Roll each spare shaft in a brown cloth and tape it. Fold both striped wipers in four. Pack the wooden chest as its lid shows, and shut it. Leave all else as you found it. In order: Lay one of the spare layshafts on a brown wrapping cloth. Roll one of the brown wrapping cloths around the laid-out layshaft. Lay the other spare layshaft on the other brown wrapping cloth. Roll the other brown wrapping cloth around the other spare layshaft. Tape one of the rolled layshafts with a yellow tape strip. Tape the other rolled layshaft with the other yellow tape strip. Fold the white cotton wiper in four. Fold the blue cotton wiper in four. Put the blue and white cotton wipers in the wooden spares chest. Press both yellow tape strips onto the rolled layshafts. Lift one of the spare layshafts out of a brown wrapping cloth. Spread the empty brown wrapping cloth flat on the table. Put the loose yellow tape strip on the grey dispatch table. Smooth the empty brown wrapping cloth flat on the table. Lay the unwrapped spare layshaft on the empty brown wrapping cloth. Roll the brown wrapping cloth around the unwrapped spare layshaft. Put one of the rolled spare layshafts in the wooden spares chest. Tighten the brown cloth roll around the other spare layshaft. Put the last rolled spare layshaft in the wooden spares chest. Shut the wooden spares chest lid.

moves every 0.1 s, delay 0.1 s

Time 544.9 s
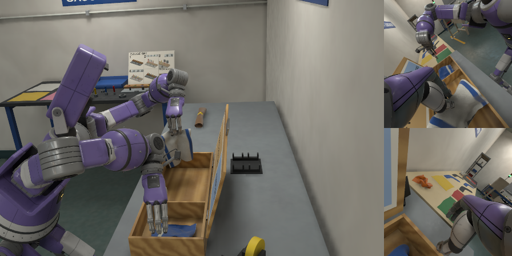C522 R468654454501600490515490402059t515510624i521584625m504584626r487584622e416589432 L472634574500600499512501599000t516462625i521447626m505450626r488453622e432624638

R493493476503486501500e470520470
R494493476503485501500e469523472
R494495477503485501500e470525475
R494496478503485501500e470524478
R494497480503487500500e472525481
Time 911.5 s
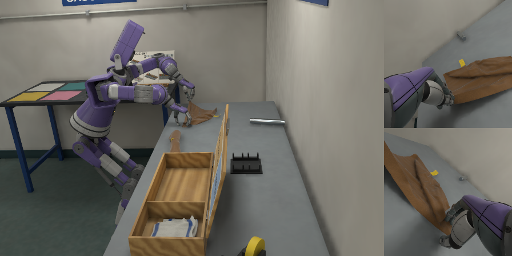C522 R474689742506600493600493495035t514522624i521572626m504572625r488572621e431621675 L485670804500600500401500511000t516456625i522450626m507453626r487453622e434617878

hold
hold
R501506499t501504500i500494499m500496500r500496500
R502506499t501505500i500493499m500495500r500495500
R503506499m500495500
Ri500496500m500495500r500495500
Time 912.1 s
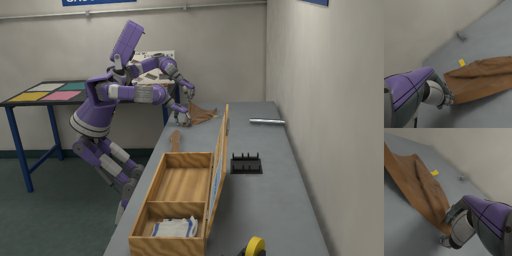C522 R475689742505600493600494495030t514522624i521566625m504568625r488568621e431621675 L485670804500600500401500511000t516456625i522450626m507453626r487453622e434617878

R503506498i500496501m500495500r500495500
R503507498t501507500m500495500r500495500
R504507498t501508500i500495500m500495500r500495500
Ri500493500m500495500r500495500
R504507498t502511499i500493499m500495500r500495500
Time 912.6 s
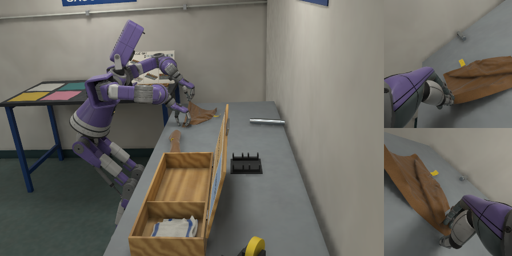C522 R475689742505600493600495495026t513520625i521560626m504560626r488561621e431621675 L485670804500600500401500511000t516456625i522450626m507453626r487453622e434617878

R504507498t502513499i500493500m500494500r500495500
R504507498i500494500m500494500r500495500
R503507498t502511499i500494500m500494500r500495500
R503507498t502511499i500493498m500494499r500495500
R504507498t502511499m500494500r500495500
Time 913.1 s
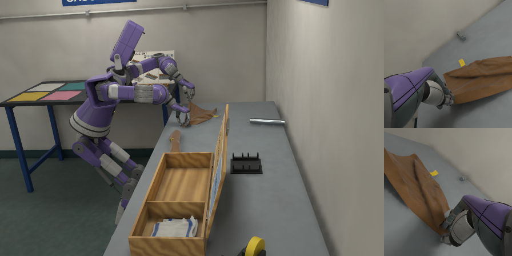C522 R476689742505600493600495495010t513526625i522550626m504552626r487553622e431621676 L485670804500600500401500511000t516456625i522450626m507453626r487453622e434617878

Rt502511499m500496500r500495500
R503507499t502510499
Rt502510499
Rt502510499
Rt502509499
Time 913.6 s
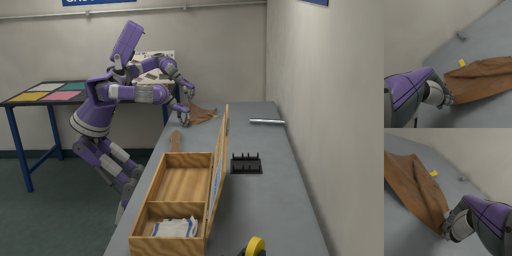C522 R477689742506600493600494495000t513535625i522547624m504547626r487547622e431621676 L485670804500600500401500511000t516456625i522450626m507453626r487453622e434617878

Rt502509499i499503501
R501506498t502506499i500506501m500507500r500507500
R502503498501501500500t503498498i500513502m500510500r500509500
R503500497501501501500t503490498i500510499m500516499r500514501
R503497498502500501500t502481498i500517500m500518500r500515500
